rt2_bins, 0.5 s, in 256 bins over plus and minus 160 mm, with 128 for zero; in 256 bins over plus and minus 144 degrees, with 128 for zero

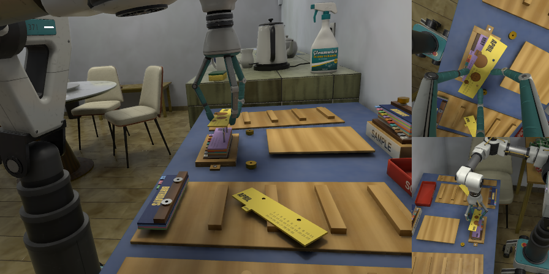R 462 135 898, 1 0 -100, 100 1 1, 57, tips 0 -37 199, 29 18 199, -30 17 199. Camera 606 -539 1084, -27 91 -32, 96 26 -8

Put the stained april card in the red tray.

0 197 97 123 130 126 93 194 128 128 128 128 128 128 128 128 128
